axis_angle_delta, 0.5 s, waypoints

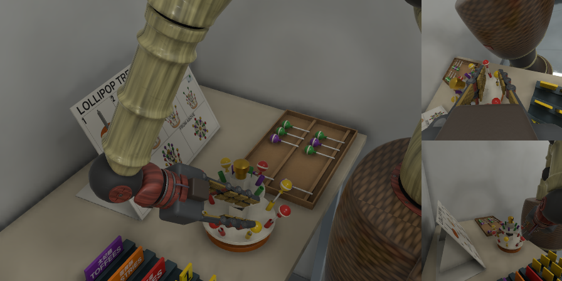R 318 188 156, -37 -73 -58, -56 67 -49, 32. Base. Camera -51 712 788, 53 -61 -59, -76 -65 0

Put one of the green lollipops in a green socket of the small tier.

position: 0.1 -7.6 6.0; rotation: -0.49 -0.49 -0.72 34.7
base: 0.0 0.0 0.0
